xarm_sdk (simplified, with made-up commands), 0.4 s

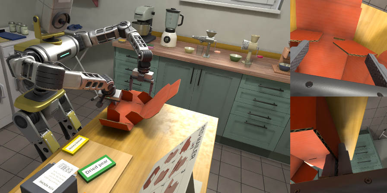R 383 13 53, -2 58 -81, -100 -4 0, 2. L 486 148 88, -4 0 -100, 100 1 -4, 104. Base. Camera 773 -940 648, -20 86 -47, 96 28 10
right.set_servo_cartesian([382.8, 12.9, 52.6, 179.8, 35.5, -87.9])
right.set_gripper_position(19)
left.set_servo_cartesian([486.4, 147.7, 88.5, -177.4, 0.2, 90.6])
left.set_gripper_position(807)
base.move(0.0, 0.0, 0.0)

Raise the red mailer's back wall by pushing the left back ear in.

right.set_servo_cartesian([387.0, 12.2, 41.6, 179.8, 35.1, -90.0])
right.set_gripper_position(0)
left.set_servo_cartesian([454.4, 148.1, 73.5, -178.1, -0.2, 90.6])
left.set_gripper_position(665)
base.move(0.1, 0.0, 0.0)
